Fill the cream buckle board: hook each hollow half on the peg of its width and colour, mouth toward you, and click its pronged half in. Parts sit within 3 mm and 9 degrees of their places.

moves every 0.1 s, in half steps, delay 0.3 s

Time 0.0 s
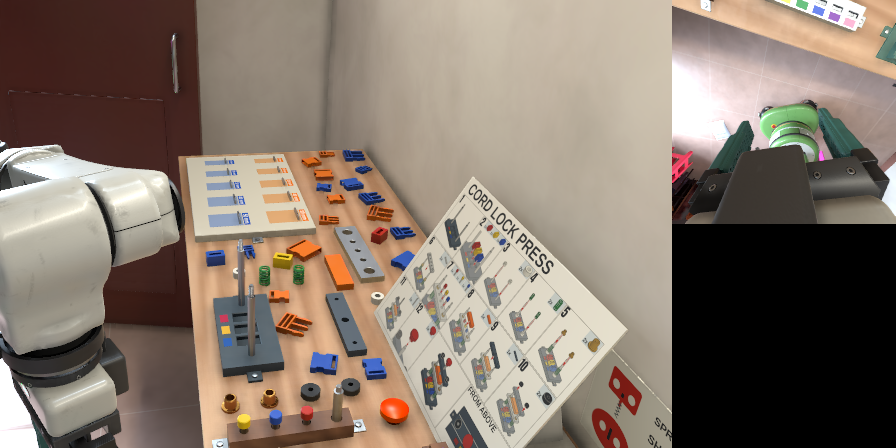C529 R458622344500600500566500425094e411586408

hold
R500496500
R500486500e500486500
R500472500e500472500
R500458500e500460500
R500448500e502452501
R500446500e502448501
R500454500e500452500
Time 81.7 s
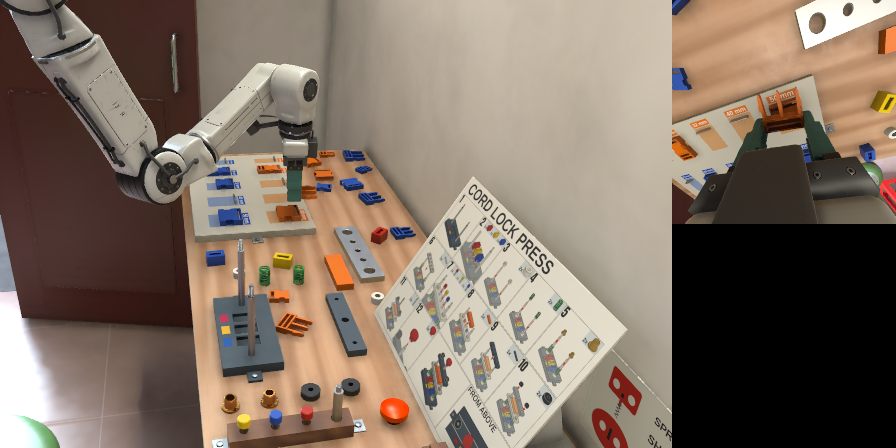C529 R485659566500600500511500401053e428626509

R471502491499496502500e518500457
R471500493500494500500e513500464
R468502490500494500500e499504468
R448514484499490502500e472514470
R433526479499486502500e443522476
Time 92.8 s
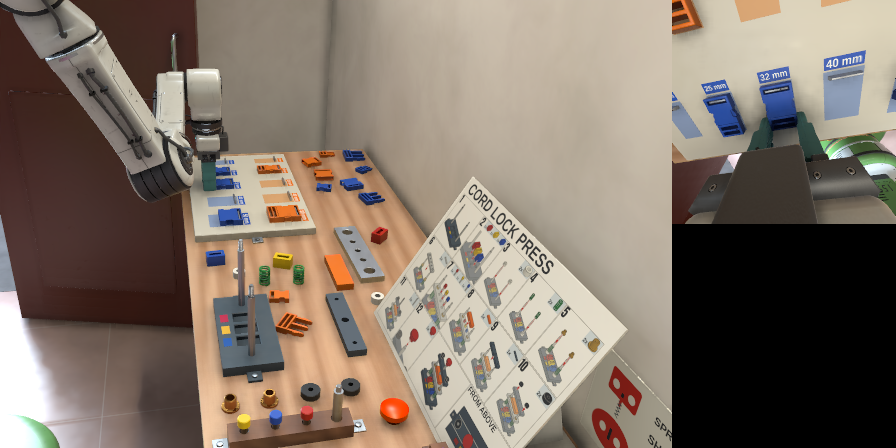C529 R436671595501600500525500403036e432624511

R500500500
hold
hold
hold
hold
hold
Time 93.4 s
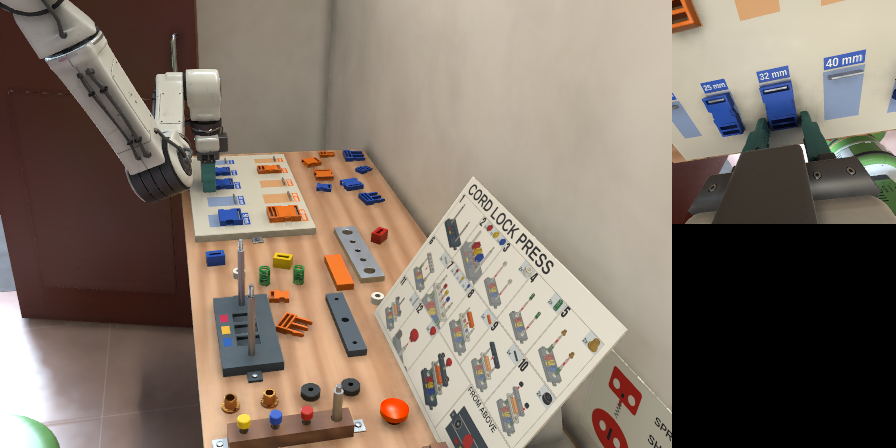C529 R436671595501600500525500403046e432624511

R501474498500500500491
R502450494500496500500
R512448476500480500500
R524462455501462498500e511504464
R535480434501444496500e505510439
R544494419501432496500e496516425
R545500416501428496500e492516420
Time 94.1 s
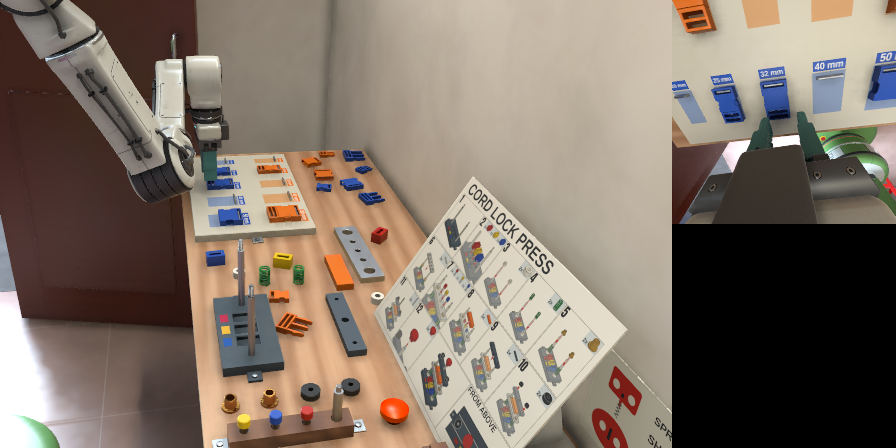C529 R438662590501600501539500408037e434624508

R545500418501430496500e501506416
R545498418503428497500e543482402
R549500411503424497500e571462386
R549502402503420499500e574448377
R548502402502418501500
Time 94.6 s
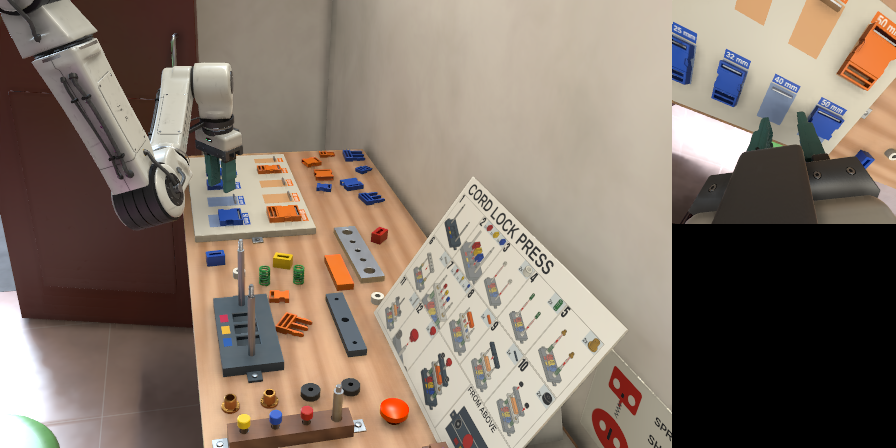C529 R450660569503600506586500449037e436626485

R548500402504416501500
R550500400504416501500
R550500400504418501500e528424396
R549498402505418504500e519424407
R547498404505418506500
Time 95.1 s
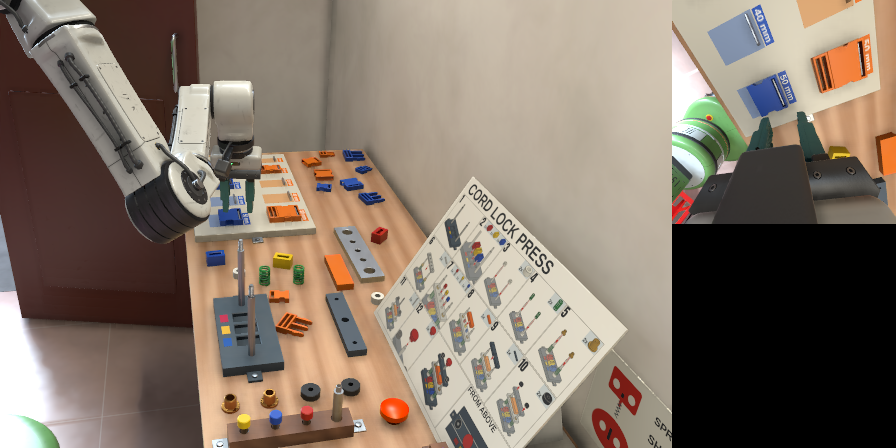C529 R462661544498599510598499521037e452608453

R548498402503418503500
R548500402503418503500
R550500400503416505500
R549498402503418505500
R547498404501420504500
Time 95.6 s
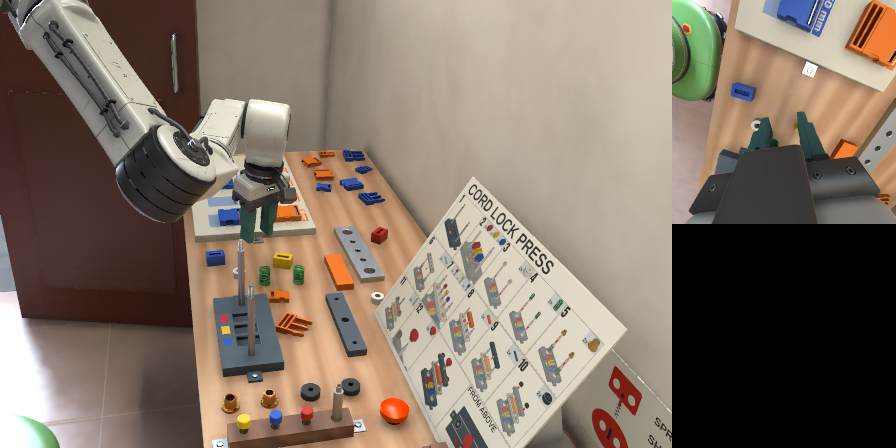C529 R475661517488599509557500582037e457586432

R541498416501432504500
R529498440501450504500
R518498464499468502500
R507500483
R504500495500494500500
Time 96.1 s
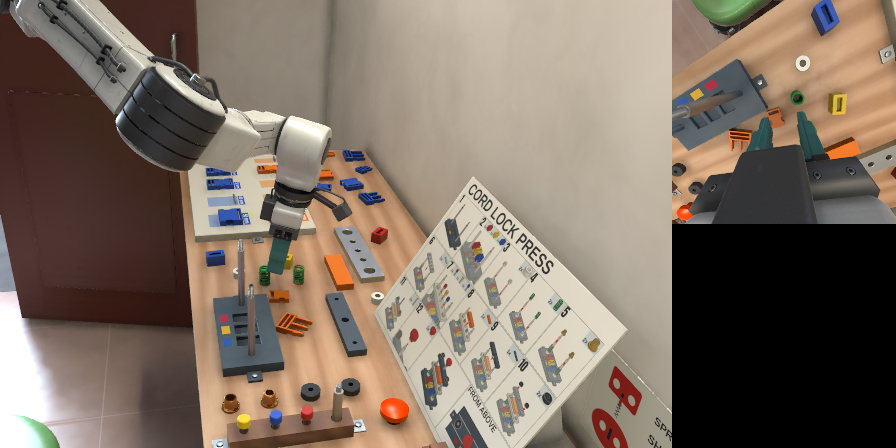C529 R485661496481598500501500600037e461569426

R501500498500498500500
hold
hold
R502530501502500482500
R502558501503500465500
R499566502503500470500
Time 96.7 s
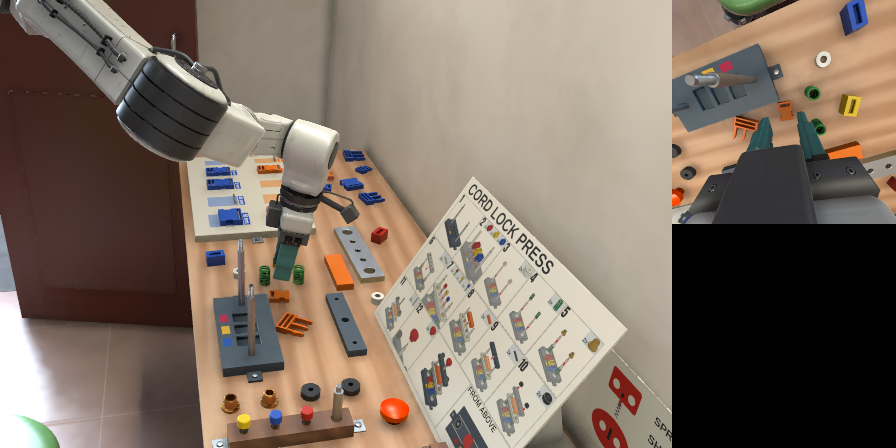C529 R487661492480598498490500599037e462566425

R499558502503500482483
R500538500
R500516500
hold
hold
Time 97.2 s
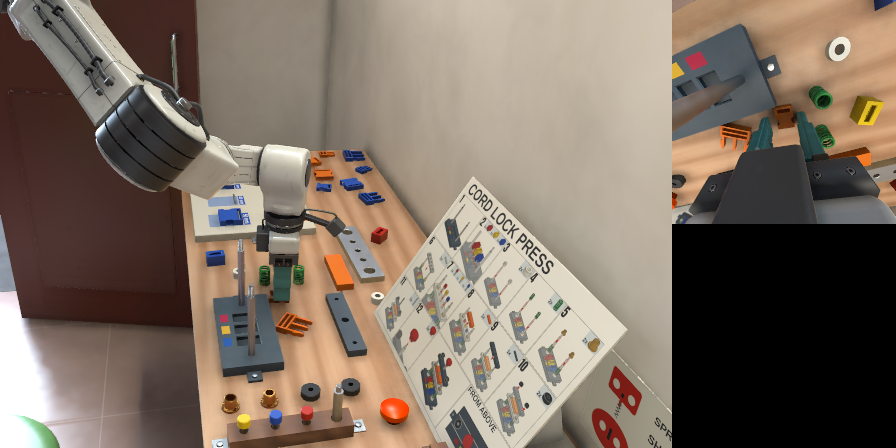C529 R487674492499600500490500599037e455577423

hold
hold
R500498500500500500494
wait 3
R498478499
R500454500
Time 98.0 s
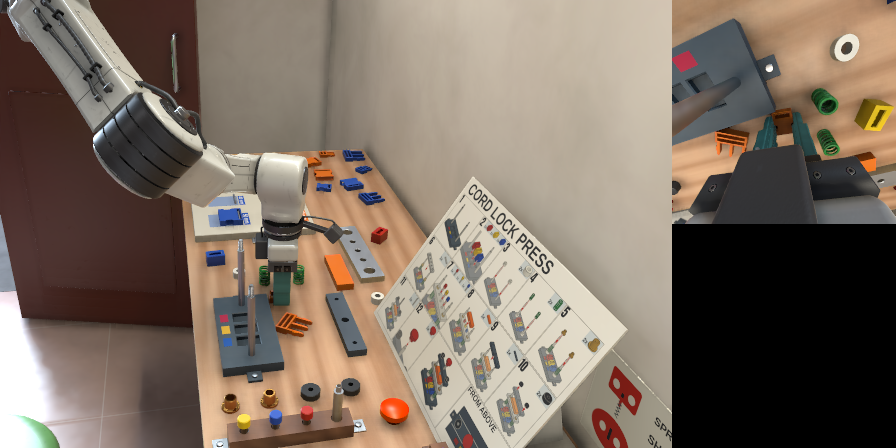C529 R487675493500600500490500599025e455577424

R503434503
R507428511
R516442522
R518466535
R498482547
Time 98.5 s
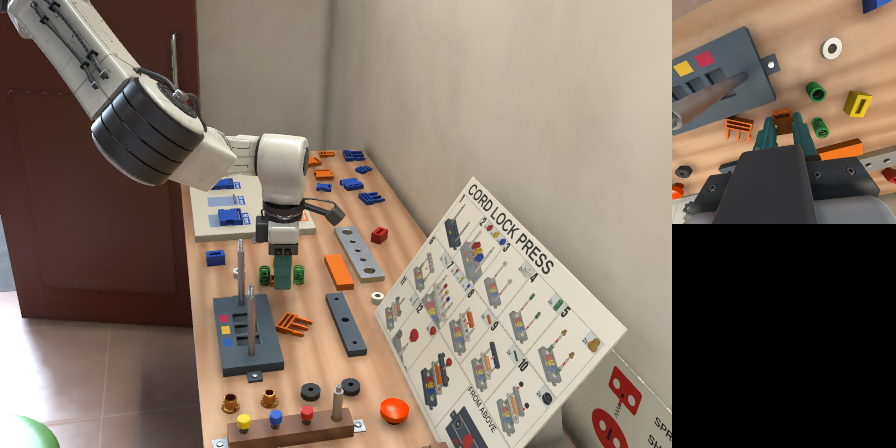C529 R488663493500600500490500600025e456570421

R473488552
R465492546
R469496532e504518514
R482498517e500512506
R491498508e501506504
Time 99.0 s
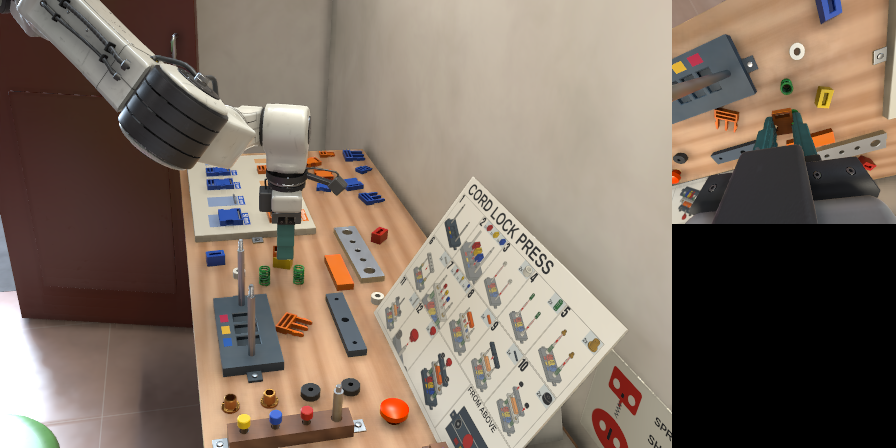C529 R486657505500600500490500599025e462570427

Re499504502
hold
hold
B501503501
B502511505
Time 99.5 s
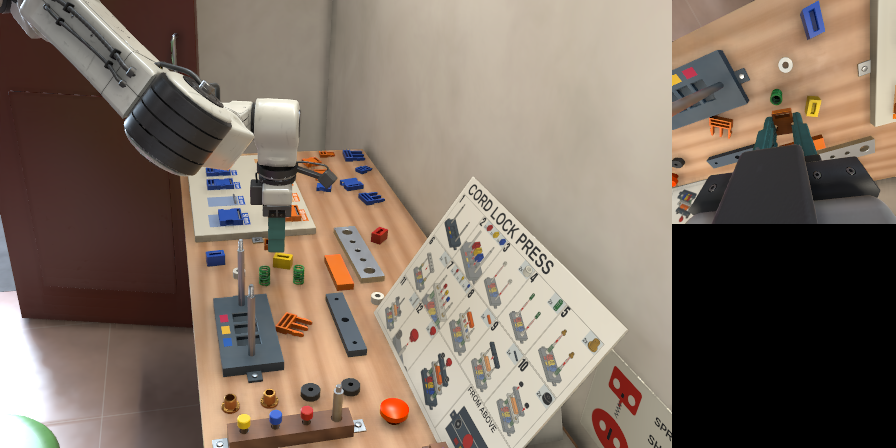C529 R483657507500600500490500599025e462572428

B505522510
B507533515
B509542520
B510550524
B511556527
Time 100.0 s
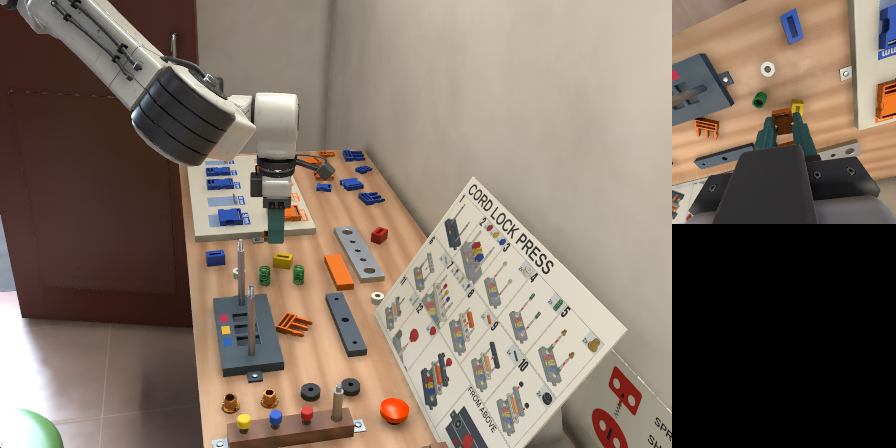C529 R482657521500600500487500599025e463572442

B512560528
B513562529
B513561529
B512559528
B511554525
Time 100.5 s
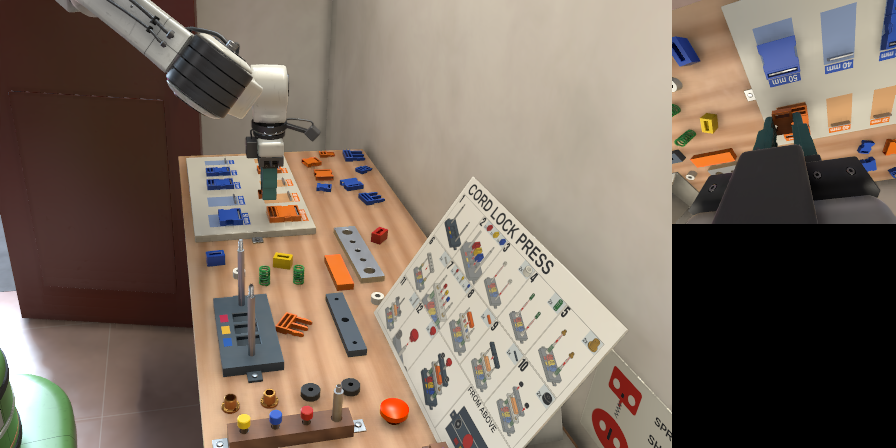C529 R472657570500600500477500597025e461572488

B510546522
B508537518
B506528513
B503517508
hold
